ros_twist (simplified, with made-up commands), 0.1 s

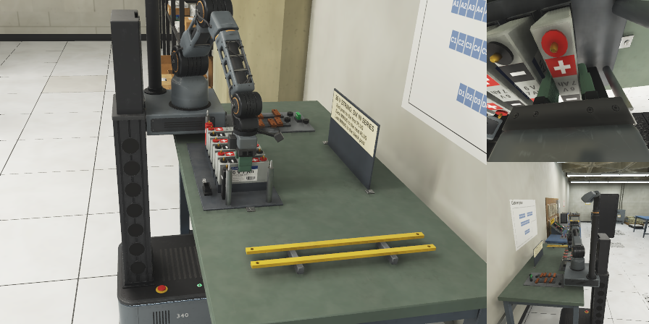R 166 -485 88, -1 0 -100, -1 -100 0, 34. Base. Camera -141 -1825 739, 20 88 -42, 98 -21 4

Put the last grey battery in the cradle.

twist: {linear: {x: 0.000, y: 0.000, z: 0.000}, angular: {x: 0.00, y: 0.00, z: 0.00}}
gripper: {position: 0.049}
cmd_vel: {linear: {x: 0.000, y: 0.000}, angular: {z: 0.00}}
